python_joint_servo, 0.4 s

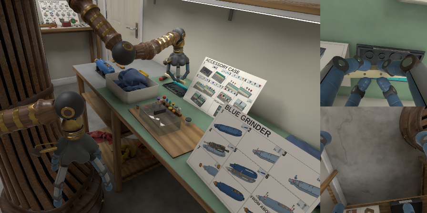R joints 86 37 -104 118 37 -104 -58, 503 -303 56, 0 0 -100, 0 100 0, 195, tips 0 -110 179, 109 0 179, 0 109 179, -109 0 179. L joints -21 52 86 99 -50 -91 -57, 599 574 116, 8 12 -99, -96 -28 -11, 25, tips 0 22 178, 22 1 178, -1 -22 178, -23 -1 178. Torso joints 456. Base. Camera 903 -734 663, -26 83 -50, 94 34 7
right.servo_j([1.497, 0.643, -1.810, 2.059, 0.646, -1.821, -1.015])
right.gripper.move(0.195)
right.move_thumb(0.000, -0.110, 0.179)
right.move_index(0.109, 0.000, 0.179)
right.move_middle(0.000, 0.109, 0.179)
right.move_ring(-0.109, 0.000, 0.179)
left.servo_j([-0.359, 0.911, 1.501, 1.721, -0.878, -1.581, -0.999])
left.gripper.move(0.025)
left.move_thumb(0.000, 0.022, 0.178)
left.move_index(0.022, 0.001, 0.178)
left.move_middle(-0.001, -0.022, 0.178)
left.move_ring(-0.023, -0.001, 0.178)
torso.move(0.456)
base.move(0.000, 0.000, 0.000)

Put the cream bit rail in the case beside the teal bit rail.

right.servo_j([1.496, 0.643, -1.809, 2.059, 0.646, -1.822, -1.015])
left.servo_j([-0.220, 0.868, 1.460, 1.552, -0.816, -1.494, -1.094])
left.gripper.move(0.010)
left.move_thumb(-0.001, 0.015, 0.175)
left.move_index(0.012, -0.005, 0.173)
left.move_middle(0.005, -0.013, 0.174)
left.move_ring(-0.014, 0.005, 0.173)
